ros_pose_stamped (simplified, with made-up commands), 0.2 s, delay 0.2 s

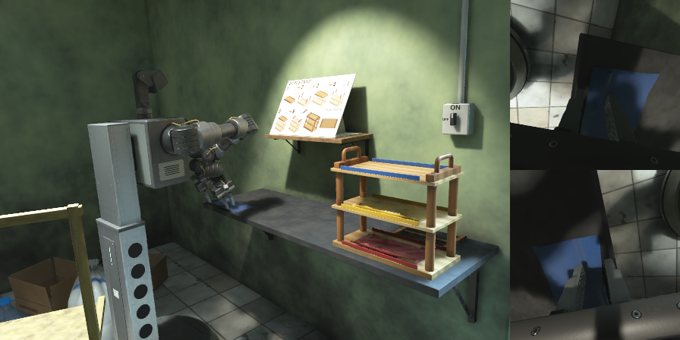R 441 -55 837, 34 -6 -94, -93 15 -34, 27. L 471 130 837, 34 -5 -94, 93 -15 34, 29. Base. Camera -743 -1444 1368, 69 70 -19, 70 -71 -6
right_pose: {position: {x: 0.4407, y: -0.0549, z: 0.8367}, orientation: {x: -0.639, y: 0.749, z: -0.134, w: 0.111}}
right_gripper: {position: 0.0269}
left_pose: {position: {x: 0.4712, y: 0.1297, z: 0.8365}, orientation: {x: 0.751, y: 0.637, z: 0.114, w: 0.130}}
left_gripper: {position: 0.0289}
base: {forward: 0.0000, left: 0.0000, turn_left: 0.000}

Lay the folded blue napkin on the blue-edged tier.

right_pose: {position: {x: 0.4467, y: -0.0564, z: 0.8390}, orientation: {x: -0.649, y: 0.760, z: -0.029, w: 0.020}}
right_gripper: {position: 0.0319}
left_pose: {position: {x: 0.4772, y: 0.1289, z: 0.8393}, orientation: {x: 0.762, y: 0.647, z: 0.023, w: 0.028}}
left_gripper: {position: 0.0319}
